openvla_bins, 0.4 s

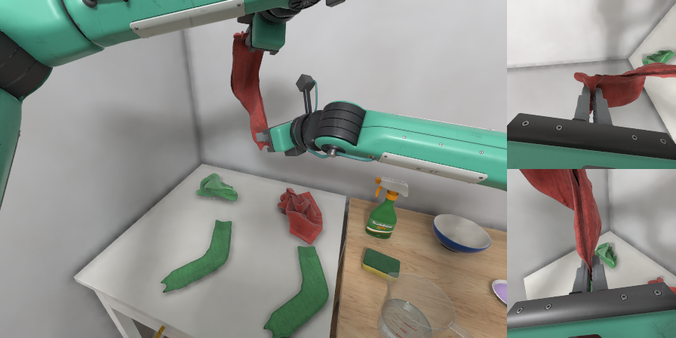R 23 -78 570, -59 -5 81, 77 -34 54, 4. L -3 -258 463, -26 -13 96, -4 99 12, 6. Base. Head 12 32. Camera 1403, 0 -85 -53

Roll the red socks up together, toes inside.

130 127 131 128 127 130 10 126 134 126 127 140 130 12 128 128 128 128 128
